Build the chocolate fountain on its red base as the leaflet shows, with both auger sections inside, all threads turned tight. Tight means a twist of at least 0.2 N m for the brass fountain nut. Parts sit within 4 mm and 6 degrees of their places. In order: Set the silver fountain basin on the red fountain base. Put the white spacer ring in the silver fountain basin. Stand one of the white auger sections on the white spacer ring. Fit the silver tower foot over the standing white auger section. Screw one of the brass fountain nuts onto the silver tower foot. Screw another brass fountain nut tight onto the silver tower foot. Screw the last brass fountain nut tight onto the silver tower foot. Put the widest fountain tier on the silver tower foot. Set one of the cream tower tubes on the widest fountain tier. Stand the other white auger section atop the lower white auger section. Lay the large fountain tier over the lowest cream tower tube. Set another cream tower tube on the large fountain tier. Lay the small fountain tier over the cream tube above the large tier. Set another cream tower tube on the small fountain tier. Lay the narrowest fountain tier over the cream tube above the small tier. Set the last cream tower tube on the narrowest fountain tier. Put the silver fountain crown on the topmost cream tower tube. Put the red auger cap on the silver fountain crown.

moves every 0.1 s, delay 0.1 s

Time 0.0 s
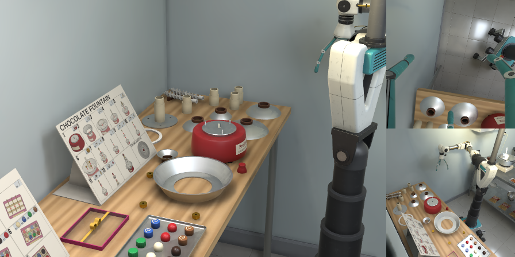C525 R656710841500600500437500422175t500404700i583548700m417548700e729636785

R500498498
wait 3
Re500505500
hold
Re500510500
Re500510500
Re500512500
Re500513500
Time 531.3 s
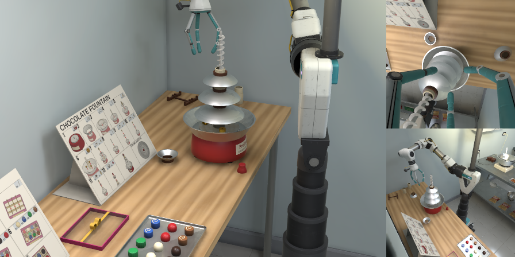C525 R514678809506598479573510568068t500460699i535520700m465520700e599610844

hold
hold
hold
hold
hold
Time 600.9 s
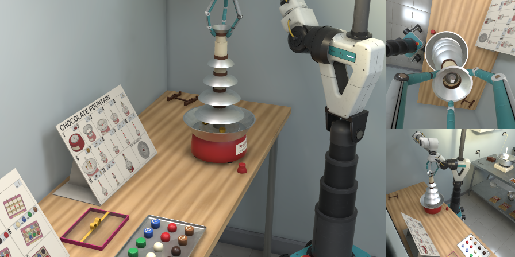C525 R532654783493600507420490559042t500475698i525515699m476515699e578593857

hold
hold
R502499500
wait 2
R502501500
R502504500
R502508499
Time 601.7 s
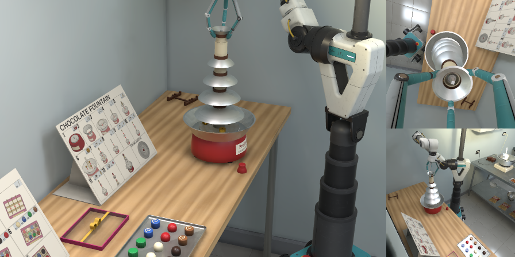C525 R532655783493600506420490559042t500475698i525515699m476515699e577594857

R502510499
R502510499
R502509500
hold
hold
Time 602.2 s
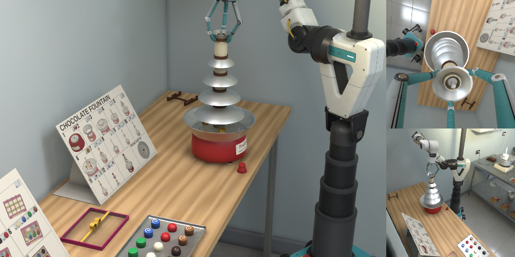C525 R532659783493600507420490559042t500475698i525515699m476515699e576595858

hold
R502499499
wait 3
Rt500505499i486495497m514495497
Rt500502499i495498499m505498499
Rt500499500i501500500m499500500
Rt500499500i501501500m499501500
Rt500498500i501501500m499501500
Rt500498500i502501500m499501500
Rt500493500i505503500m495503500
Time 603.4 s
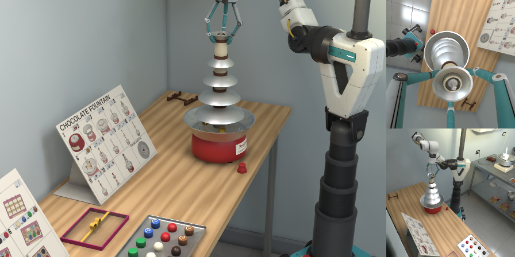C525 R532660783493600506420490559047t500473698i527516699m474516699e576595858

Rt500487500i510505500m490505500
Rt500483501i514507501m486507501
Rt500483501i514507501m486507501
Ri508504500m491505500
hold
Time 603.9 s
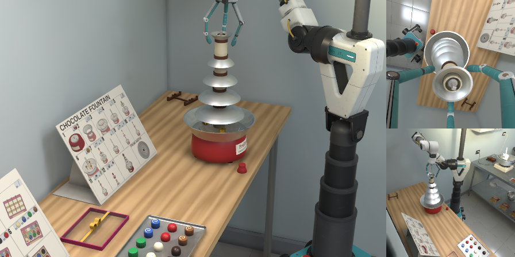C525 R532660783493600507420490559085t500451699i543525700m458524700e576595858

hold
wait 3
R502492500
R502485500
R502473500
R502465499
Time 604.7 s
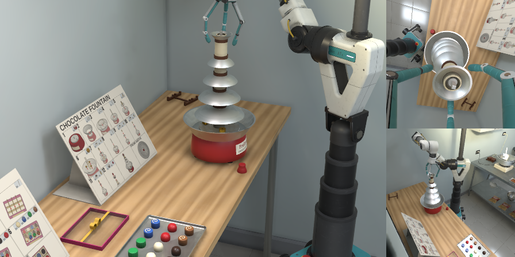C525 R532657783493600506420490559090t500449700i544525699m455526699e577594857

R502464499e508492494
R502469499e507493495
R502480500e505496498
hold
hold
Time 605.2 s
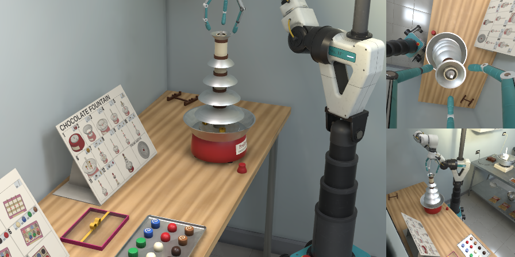C525 R532647783493600506420490559090t500449700i544525699m455526699e579591855

hold
R502498499
hold
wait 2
R497495499t500506500i495497500m505497500
R492490497t500511500i490494500m510494500
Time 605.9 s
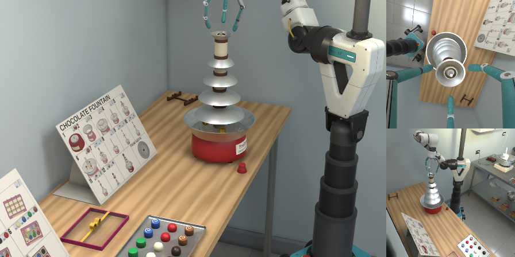C525 R532646783493600507420490559090t500449700i544525699m455526699e580591855

R482481495t500512500i489494500m510494500
R473473492t500512500i490494500m510494500e483497484
R464463491t500512500i490494500m510494500e475497477
R457458490t500502500i498499500m502499500
R456457490t500506499i492495499m508495499
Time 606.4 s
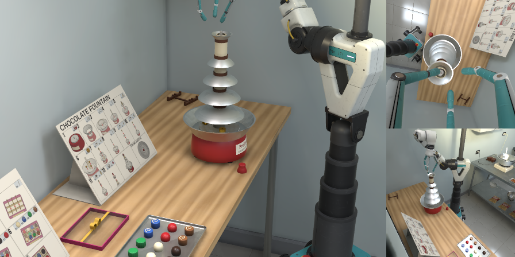C525 R523637780493600506419491559052t500469700i528516699m471517699e576589849

R460460490t500503500i497498500m503498500
R470468491t500504499i496498499m504498499
R479476494t500509498i490495498m510495498
R489486496t500500501i500500501m501500500
R495492498t500498501
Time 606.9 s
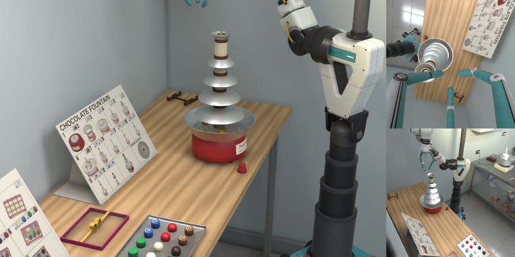C525 R509624777493600506419491559034t500476698i520511698m480512698e569585836

hold
Rm498501501
hold
hold
B500503499
B502510497
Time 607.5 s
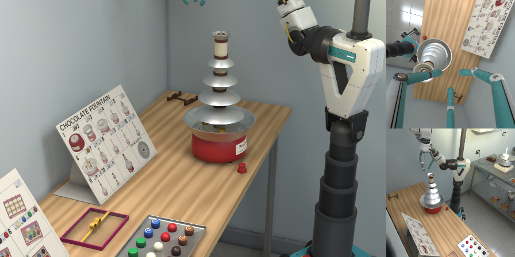C525 R508623777493600506420490559044t500472699i524514700m476514700e568585834

B504521495
B505532492
B507543489
B509551486
B510558484
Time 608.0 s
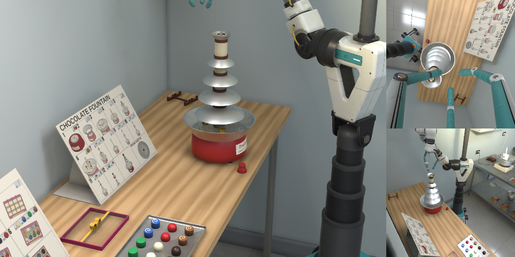C525 R515624768493600506421491561044t500472699i524514700m476514700e576584824

B511562482
B512566481
B512567481
B512567482
B512564482
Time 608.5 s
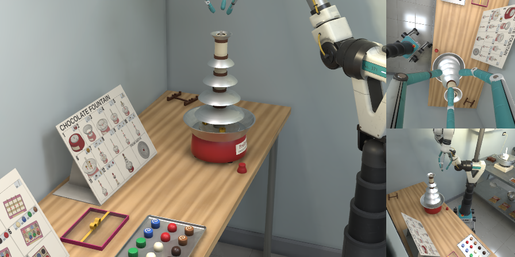C525 R533623742493600507426490566044t500472699i524514700m476514700e599584793

B511561483
B510555485
B508548487
B507539490
B505529492
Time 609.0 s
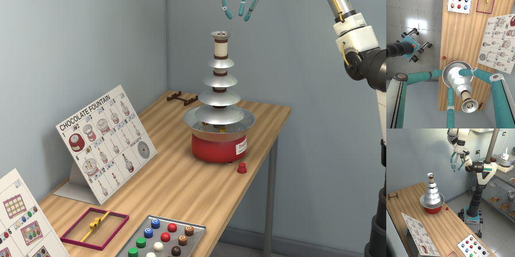C525 R545623723494599508429490570044t500472699i524514700m476514700e613585771

B503517495
hold
hold
hold
hold
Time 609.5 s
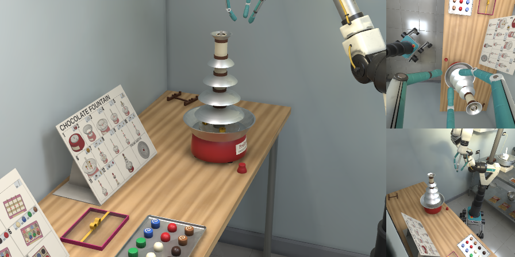C525 R546623721494600508430490571044t500472699i524514700m476514700e615585768

hold
hold
hold
hold
hold
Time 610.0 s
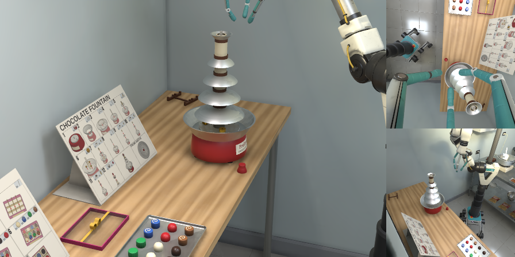C525 R546623720494600508430490571044t500472699i524514700m476514700e615585767

R502499500
hold
hold
hold
R502500500
R502505500
